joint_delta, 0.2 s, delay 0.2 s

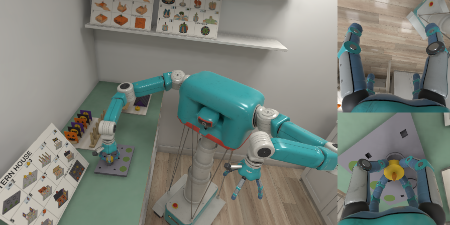R joints 65 49 -65 74 -101 83 -15, 549 -298 48, 1 1 -100, -63 -78 -1, 31, tips 0 -22 122, 23 0 123, 0 23 123, -22 0 123. L joints 79 83 -58 118 -74 97 -35, 385 327 265, 0 0 -100, 0 -100 0, 126, tips 0 73 123, 73 0 123, 0 -73 123, -73 0 123. Torso joints 457. Base. Camera 996 384 934, -66 -48 -58, -64 76 10

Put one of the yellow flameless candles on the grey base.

R494480492462494488481485t500510496i483500493m503484492r513500495 B500500500
